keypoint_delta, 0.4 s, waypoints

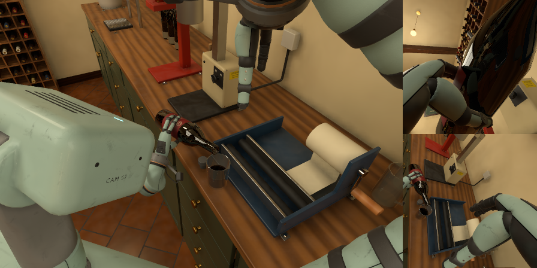R 62 169 298, 0 100 0, 29 0 96, 81, tips 13 -10 103, 18 89 104, 3 90 105. L -79 567 676, 48 9 87, 13 98 -17, 64, tips 12 -1 104, 18 -79 107, 3 -77 106. Camera 646, 0 66 75, 100 1 0

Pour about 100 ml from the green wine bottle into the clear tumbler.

R500500499500500501500500501 L501474499513505483498546504t503463494i500515501m500512499
